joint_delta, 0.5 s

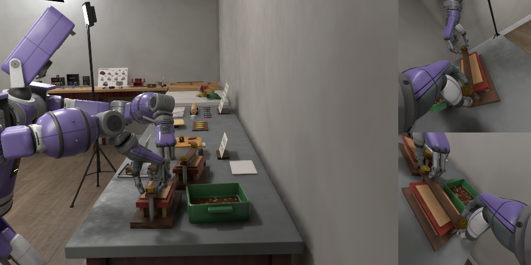R joints 115 69 -87 108 79 -57 20, 536 -261 116, 1 0 -100, 92 39 1, 33, tips 15 23 124, 23 71 125, 7 71 125, -10 41 65. L joints 105 19 -70 78 91 -70 -25, 554 -52 116, 1 0 -100, -18 98 0, 36, tips 15 -22 125, 24 -77 125, 6 -70 125, -10 -40 65. Torso joints 432. Base. Camera 678 -1327 490, 0 98 -20, 100 0 -3

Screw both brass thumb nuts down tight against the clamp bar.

R552530551502572416456499t500499500i500500500m500500500r500500501 L546532536547530441538497t500500500i500505501m500500500r500500501
